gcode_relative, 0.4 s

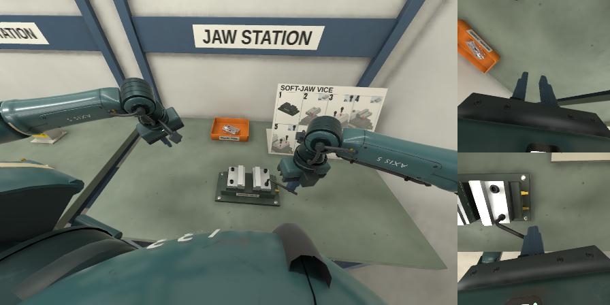R 403 -64 113, 2 1 -100, 46 -89 0, 0. L 407 340 173, 36 11 -93, -76 60 -22, 24. Base. Head 20 46. Camera 107 29 520, 65 24 -72, 35 -94 0

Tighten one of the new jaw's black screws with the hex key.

T1 G91 G1 X-12.7 Y3.5 Z-0.7 A0.2 B-0.1 C-0.3 S0.0
